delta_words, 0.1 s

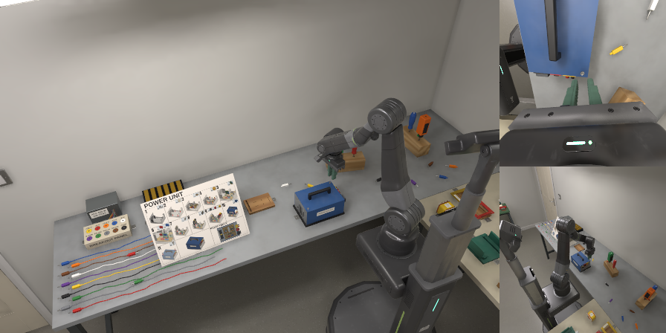R 291 1321 1356, 0 100 0, -51 0 86, 18. Base. Camera 1470, -5 67 74, 100 8 0

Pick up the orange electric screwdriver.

R right 29 up 8 away 18 ccw 5 open 40 B500500500
